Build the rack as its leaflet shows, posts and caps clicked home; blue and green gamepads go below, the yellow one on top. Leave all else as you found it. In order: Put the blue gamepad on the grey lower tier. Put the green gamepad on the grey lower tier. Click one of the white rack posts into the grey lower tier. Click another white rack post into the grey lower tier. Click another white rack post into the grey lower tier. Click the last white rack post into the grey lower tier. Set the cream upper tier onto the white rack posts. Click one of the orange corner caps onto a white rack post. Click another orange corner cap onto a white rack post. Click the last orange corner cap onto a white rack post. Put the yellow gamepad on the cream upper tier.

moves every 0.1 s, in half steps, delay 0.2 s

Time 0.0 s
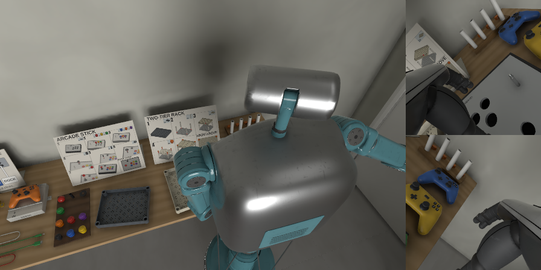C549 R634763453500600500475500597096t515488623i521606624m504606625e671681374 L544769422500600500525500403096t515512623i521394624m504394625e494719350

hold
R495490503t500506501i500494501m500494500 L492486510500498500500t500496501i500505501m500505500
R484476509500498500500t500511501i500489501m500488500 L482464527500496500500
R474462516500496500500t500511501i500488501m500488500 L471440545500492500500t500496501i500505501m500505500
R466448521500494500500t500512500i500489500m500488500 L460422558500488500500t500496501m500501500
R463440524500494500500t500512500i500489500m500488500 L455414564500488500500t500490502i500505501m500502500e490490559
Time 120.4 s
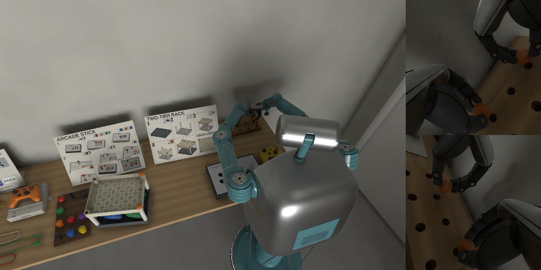C549 R579783536500600500423500564017t515529624i521562625m505561625e646742469 L550781528500600500500500400017t515470624i521436625m504439625e517727439

R500394500 L499380498t501485496e496434505
R495394496 L495390486499506498500e478438496
R488396489 L484408467500518500500e450458489
R472414471499504498500 L472434446500532500500t502484495i500512496m500506498
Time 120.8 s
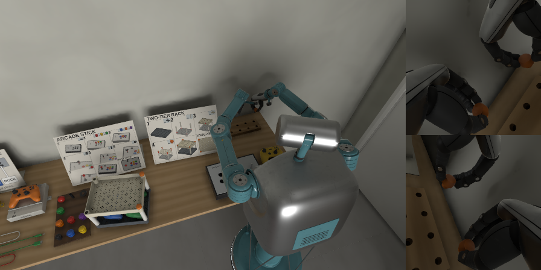C549 R579762536500600500423500564017t515529624i521562625m505561625e646731473 L550756528500600500500500400017t515470624i521436625m504439625e514715439

R451440449499514498500 L466458431499546498500t502483495
R437468435500520500500 L461478420499554498500
R429488428500520500500 L459488414497556500500
R427498424500520500500 L457490411497558500500
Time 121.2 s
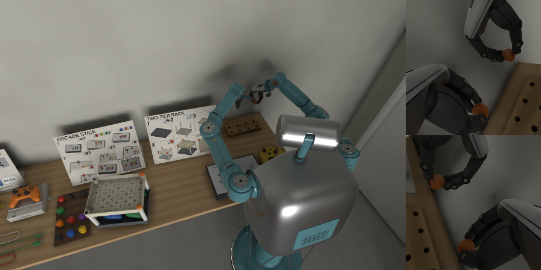C549 R573746530500600500426500568017t515529624i521562625m505561625e643726474 L546744518500600500478500402016t515469624i521436625m504439625e501713435

R426502423500520500500 L457490411499558498500
R427502424500520500500 L457490411499556498500
R429500428500518500500 L458490412497556500500
R439498438498516501500e449490490 L463492423497550500500e458504458
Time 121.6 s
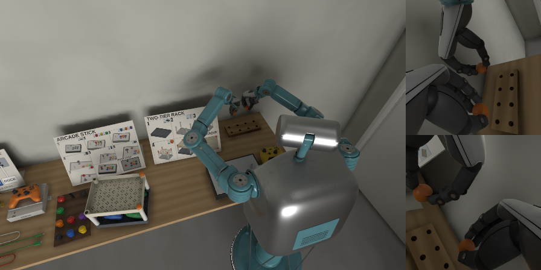C549 R558745515500600500437500578017t515529624i521562625m505561625e635727473 L537741499500600500441500419016t515469624i522436625m504439625e484717425

R455500453498512501500 L473494441497538500500
R473500472500508500500 L483498463497524500500
R489500488 L494500485
L498502497500502500500
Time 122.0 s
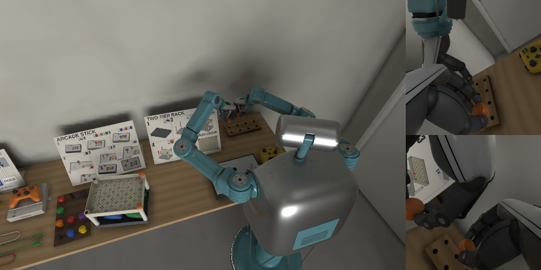C549 R545745501500600500447500585017t515529624i521562625m505561625e625726471 L529738483500600500417500444016t515469624i522436625m504439625e474718416

L500500500500500500500
hold
B500503502
B500512508
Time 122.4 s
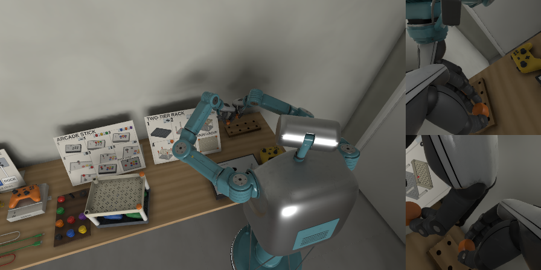C549 R544745500500600500448500586017t515529624i521562625m505561625e623726470 L528738481500600500414500449016t515469624i522436625m504439625e473719415

B499525516
Rt501520493i500488496m500493497 L493502500 B498537524
B498547530
B498554535
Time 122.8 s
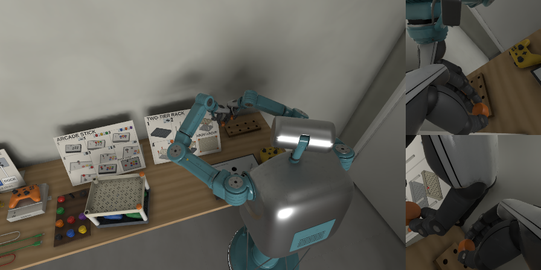C549 R529745494500600500444500583017t515529624i521562625m504561625e609726468 L514738475500600500417500445016t515469624i522436625m504439625e462719406

L499500498 B497559539
B497562541
B497561540
B497557538
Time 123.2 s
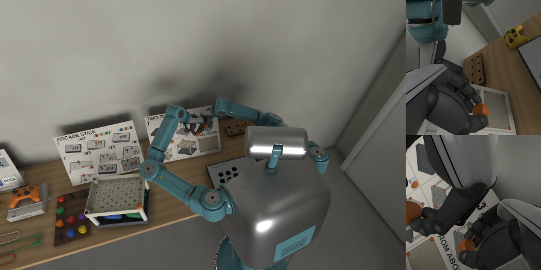C549 R489745477500600500435500576016t515530624i522562625m504561625e572726460 L476738456500600500424500435016t515469624i522436625m504439625e433719382

B497551534
B498543528
B499533522
B499521514
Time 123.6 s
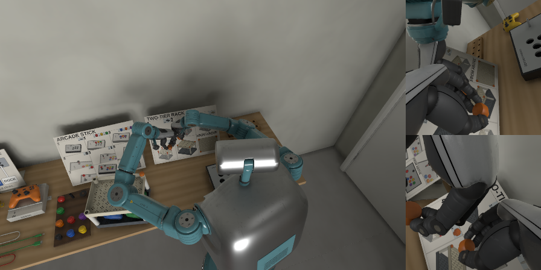C549 R455745457500600500427500569016t515530624i522562625m504561625e540726449 L445738434500600500431500428016t515469624i522436625m504439625e410719356

B500509506
B502507505
B505515511
B508528519
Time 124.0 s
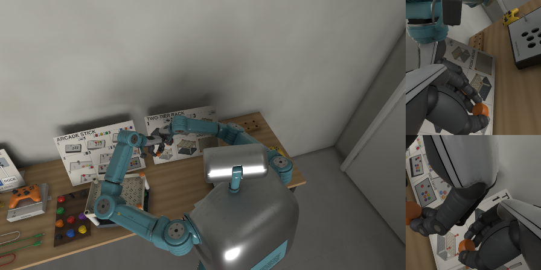C549 R447745451500600500425500567016t515530624i522562625m504561625e532726446 L437738428500600500433500426016t515469624i522436625m504439625e405719350

B510540527
B512550534
Rt503520494 B514556538
B515559540
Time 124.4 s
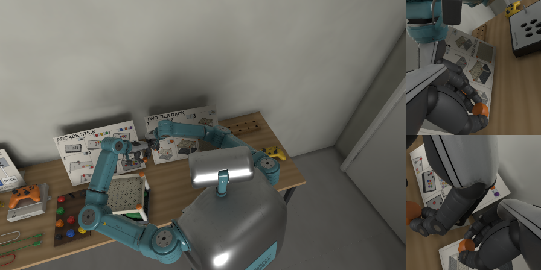C549 R422745438500600500420500560016t515530624i522562625m504561625e506726440 L414738415500600500439500420016t515469624i522436625m504439625e387719333

B516560541
B515559541
B514555538
B512547533
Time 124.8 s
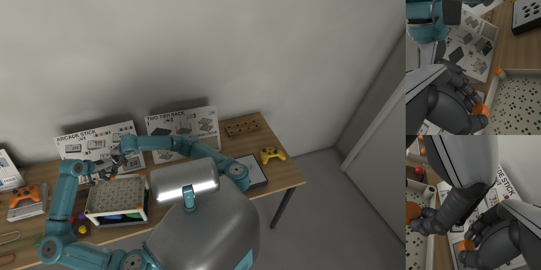C549 R383745413500600500413500550016t515530624i522562625m504561625e467726425 L378738389500600500450500413016t515469624i522436625m504439625e363719305

B510538526
B507527519
B504516511
hold
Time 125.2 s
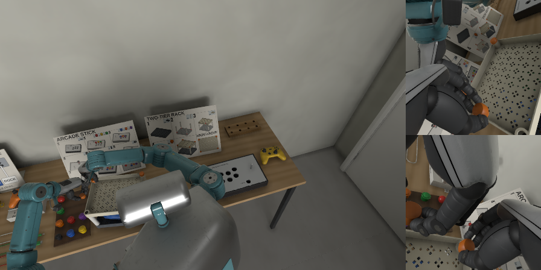C549 R361745395500600500410500543016t515530624i522562625m504561625e446726415 L358738371500600500457500410016t515469624i522436625m504439625e351719287

hold
hold
hold
hold
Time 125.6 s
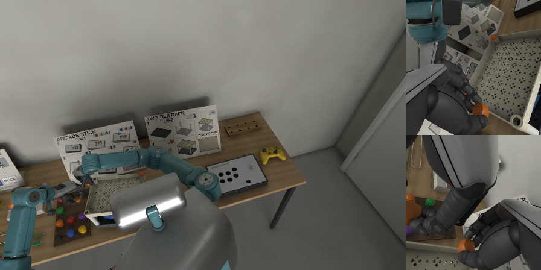C549 R359745392500600500409500542016t515530624i522562625m504561625e441726412 L356738368500600500458500409016t515469624i522436625m504439625e348719282

hold
Lt503483495i499513496m501505498
hold
hold
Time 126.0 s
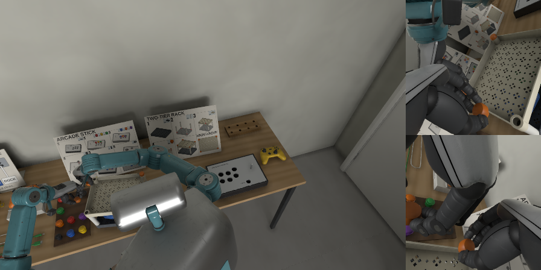C549 R358745392500600500409500542016t515530624i522562625m504561625e441726412 L356738368500600500458500409016t515469624i522436625m504439625e348719283

R494504529502498499500 L510518486502498499500
R489506557 L518534473502496499500
R489508564503498500500 L518540470502496499500
R491506553503496500500 L514532475
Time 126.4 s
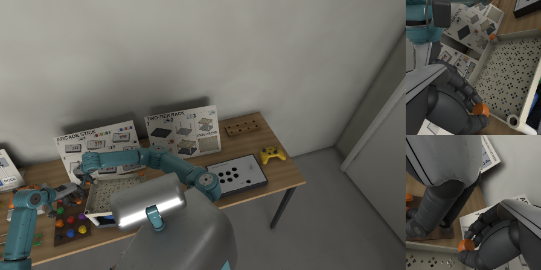C549 R357746398501600501409500541016t515530624i522562625m504561625e442726413 L358742365501600501459501409016t516470624i522436625m504439625e348721278

R493504532 L508520484500500497500
hold
hold
hold
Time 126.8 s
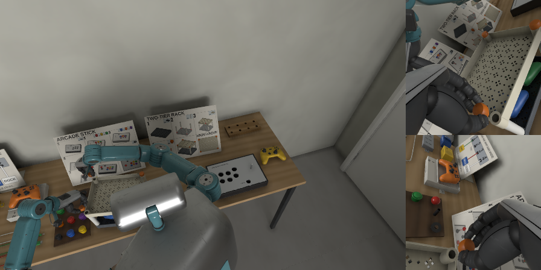C549 R356747405501600502408500539016t515530624i522562625m504561625e443725415 L360747362502600501460502408016t516470624i522436625m504439625e348724274

hold
hold
R501500502 L501500502
hold
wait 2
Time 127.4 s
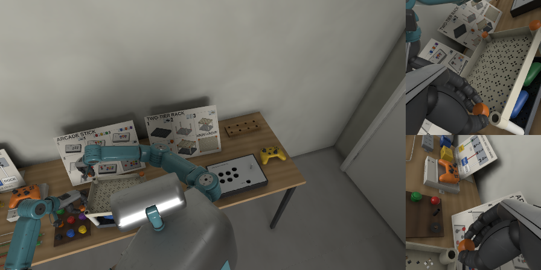C549 R356747405501600502408500539016t515530624i522562625m504561625e443725415 L360746362502600501460502408016t516470624i522436625m504439625e348724274

R503522500501500502500m500492496 L500520500502498499500
R503540500501502504500 L501540502
R503538500 L501538502
R500524500 L500524500
R502518499 L499518498
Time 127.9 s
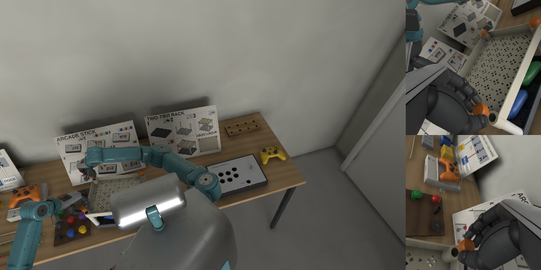C549 R356751405499600502408498540016t515529624i522562625m504560625e444729416 L360751362502600502461503408016t516470624i522436625m504439625e348726273

R500516500 L499516498
R500510500 L500510500
hold
R500500500
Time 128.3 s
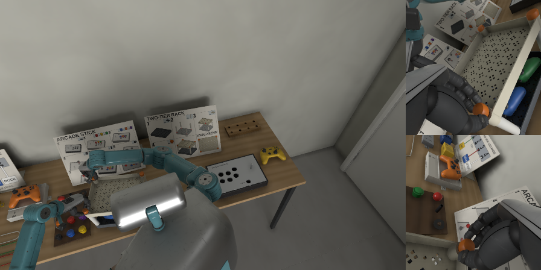C549 R356755406499600502408498540016t515529624i522562625m504560625e445732416 L360755362502600502461503408016t516470624i522436625m504439625e348729272

hold
R500502500t502521493i498486495 Lt502482494i499514495
R500506500t502522493 L500506500t502481494m500506498
R500512500 L500514500
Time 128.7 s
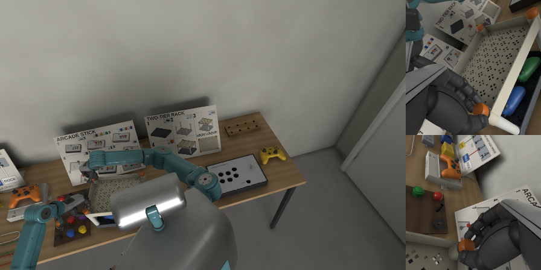C549 R356756406499600502408498540016t515529624i522562625m504560625e445732416 L360756362502600502461503408016t516470624i522436625m504439625e348729272

R500514500 L500516500
R500512500 L501516502
R498516501 L501518502
R498518501 L500518500
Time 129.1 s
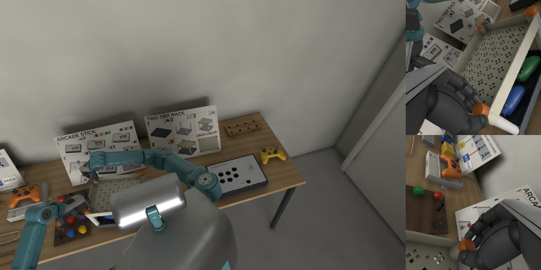C549 R356757405498600502408497540016t515530624i521562625m504560625e446733416 L360757362502600502461503408016t516470624i522437625m504440625e349729272

R500518503 L500518500
R501520502
L500520500499500498500
R498522501
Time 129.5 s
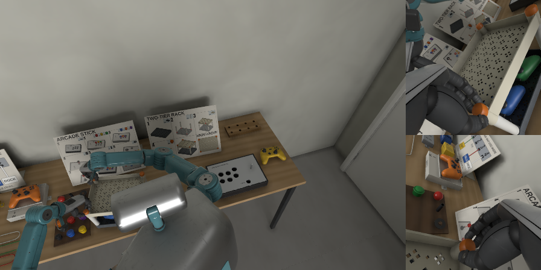C549 R356757405498600503408497540016t515530624i521562625m504560624e446733416 L360757362502600503461503408016t515470624i522437625m504440625e349730271

Lt502479493i499512496
Rt502522492m501494498
hold
hold
R501512502t501512497i500493498m500497499 L500512503t501489497i499506498m500503499
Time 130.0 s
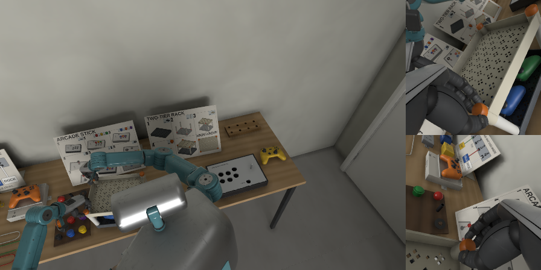C549 R356757405497600503408497540016t515530624i521562625m504560624e446733416 L360757362502600503461504408016t515470624i521437625m504440625e349730271

R501504502t500500501i500499500m500499500 L498504501t500501500i500501500m500501500
R498502501t500499500i500501500m500501500 L498502501i500499500m500499500
Rt500499500i500501500m500501500 L500502500t500501500i500499500m500498500
Rt500499500i500502500m500502500 Lt500501500i500498500m500497500
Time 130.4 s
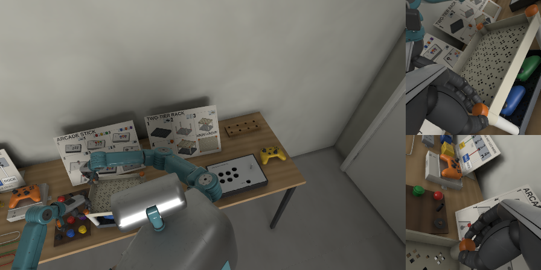C549 R356757405498600502408497540018t515529624i521562625m504561625e446733416 L360757362502600503461503408017t515471624i521436625m503440625e349730271

R500496500t500498500i500503500m500503500 L500498500t500502500i500497500m500497500
R500470500t500492500i500509500m500511500 L500486500t500507500i500493500m500491500
R503442505497500500500t500487500i500514500m500515500 L500470500503500500500t500506500
R525436529496502498500t500484500i500517500m500518500 L502456499500500503500t500503500i500497500
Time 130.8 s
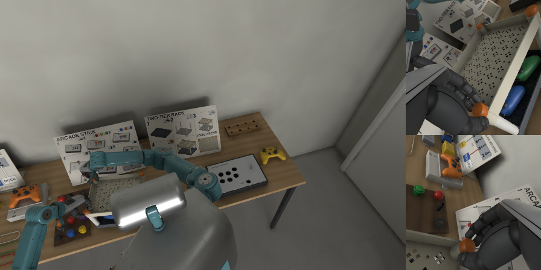C549 R356757406499600502408498540022t515526624i521565625m504563625e445733416 L360757362502600502461503408022t515473624i522434625m503437625e349730271

R551446559496506498500t500483500i500517500m500518500 L500452497495498503500m501498500
R570464582497508500500t500482500i500517500m500518500 L494460492497488502500
R576474591499510498500t500484500i500515500m500516500 L486476480498476501500
R578480590499510498500t500491500e569494552 L480488468498470501500
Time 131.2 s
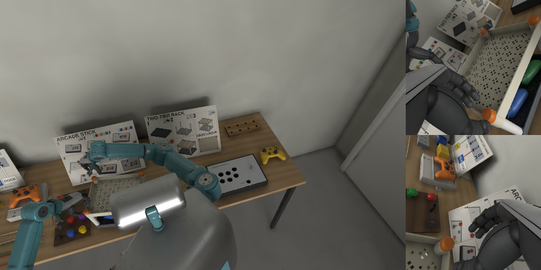C549 R361745412499600500409499542059t515509625i521584626m504584625e448727420 L360749362501600502462502408034t515478624i522428625m504429625e348726273

R579480591499510498500 L479494466500468500500
R580480593500510500500 L480498468500466500500
R580480593502510499500 L480498468499466498500
R579480591500510497500 L479498466499468498500
